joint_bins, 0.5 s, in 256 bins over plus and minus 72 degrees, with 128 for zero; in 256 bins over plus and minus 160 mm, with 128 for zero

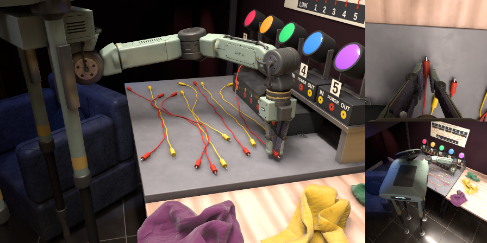R joints 21 97 89 79 -97 -88 16, 512 -537 33, -3 -6 -100, -90 45 0, 12. Torso joints 618. Base. Camera -224 -979 516, 60 67 -44, 75 -66 0

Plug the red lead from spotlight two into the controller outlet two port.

113 137 118 143 120 121 103 1 128 128 128 128
